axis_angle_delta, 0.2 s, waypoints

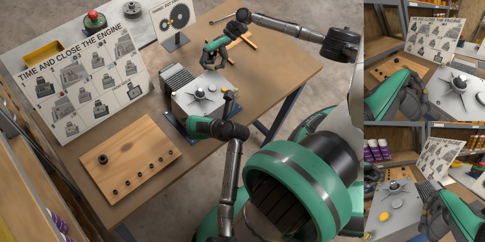R 516 -97 1003, -45 36 -82, 64 76 -1, 3, tips 17 34 106, 21 61 109, 7 44 71, -9 40 64, -21 39 57. L 391 90 1003, 44 -37 -82, -65 -76 1, 3, tips 17 -34 106, 18 -59 108, 7 -43 71, -10 -40 62, -21 -39 57. Base. Camera 5 471 1926, 39 -32 -87, -63 -78 0

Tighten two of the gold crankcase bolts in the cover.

right position: 0.0 0.0 0.0; rotation: 0.00 0.00 -1.00 8.7; gripper: 0.0; thumb: 0.2 1.7 -1.0; index: 0.1 -1.9 -1.2; middle: 0.0 0.0 -0.3; ring: 0.0 0.0 -0.3; little: 0.1 0.0 -0.1
left position: 0.0 -0.1 -0.1; rotation: 0.00 0.00 -1.00 8.7; gripper: 0.0; thumb: 0.2 -1.7 -0.9; index: 0.4 1.8 -1.2; middle: 0.0 0.0 -0.2; ring: 0.0 0.0 -0.2; little: 0.0 -0.1 -0.2
base: 0.0 0.0 0.0
